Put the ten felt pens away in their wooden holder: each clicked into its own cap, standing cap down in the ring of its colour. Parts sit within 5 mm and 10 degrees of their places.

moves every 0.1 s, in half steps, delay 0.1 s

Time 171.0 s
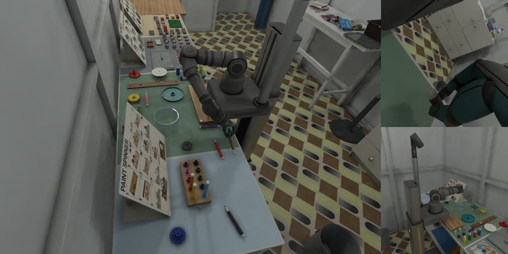C548 R559700422509597478599494516002t513529604i513552605m505537556e503632494

R520444470528530474500t501507498i501492498m500501498
R514452468530532474500t501509497i501491497
R510458468530532474500t501510497i502490497m500500498
R506464468530532474500t501506498i501494498
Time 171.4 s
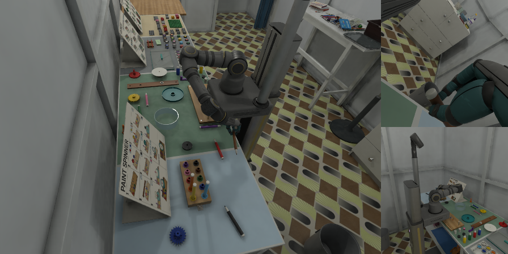C548 R563691417521597492598479496002t513530604i513551605m505538554e503631491

R502466468528530474500t501505499i501495499
R496468466528532476500m500500501
R492470466528532476500
R488472464530532476500t500505498m500500502
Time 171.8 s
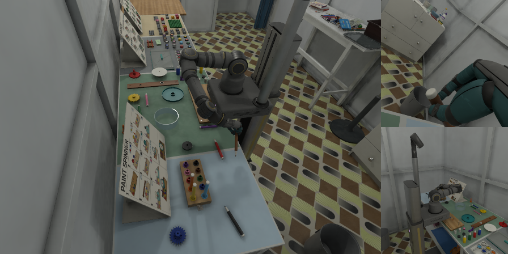C548 R563685411534594503591467474002t513529605i513551605m505537554e503633488

R484474464530530474500
R480474464528530474500
R476476464528532474500
R472476464528532476500
